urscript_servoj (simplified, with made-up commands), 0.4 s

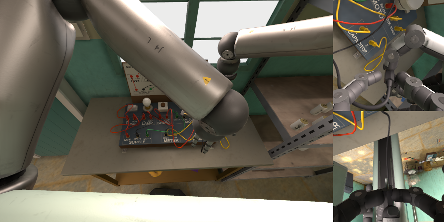R joints 115 28 -128 97 -72 59 -106, 402 -164 213, -64 18 -75, -26 -96 0, 6, tips 0 -13 128, 23 78 145, 0 10 130, -23 82 144. L joints 123 -10 -103 122 -64 -18 14, 395 -160 235, 50 -30 -81, 70 -40 59, 18, tips 0 19 145, 23 -103 129, 0 -17 147, -23 -102 129. Torso joints 766. Base. Head 2 53. Camera 129 1 664, 60 2 -80, 3 -100 0
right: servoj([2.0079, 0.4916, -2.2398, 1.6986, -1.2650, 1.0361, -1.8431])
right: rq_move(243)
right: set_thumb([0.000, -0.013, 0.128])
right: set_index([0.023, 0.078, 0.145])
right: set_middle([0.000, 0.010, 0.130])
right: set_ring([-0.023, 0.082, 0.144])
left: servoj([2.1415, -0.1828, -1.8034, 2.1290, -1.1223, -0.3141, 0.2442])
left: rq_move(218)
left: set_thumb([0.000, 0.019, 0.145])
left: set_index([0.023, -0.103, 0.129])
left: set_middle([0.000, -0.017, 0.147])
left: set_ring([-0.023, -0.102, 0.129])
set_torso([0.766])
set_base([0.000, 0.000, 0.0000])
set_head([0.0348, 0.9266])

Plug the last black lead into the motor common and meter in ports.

right: rq_move(255)
right: set_thumb([0.000, 0.001, 0.120])
right: set_middle([0.000, -0.016, 0.108])
left: rq_move(255)
left: set_thumb([0.000, 0.013, 0.145])
left: set_middle([0.000, -0.008, 0.147])
left: set_ring([-0.023, -0.103, 0.129])
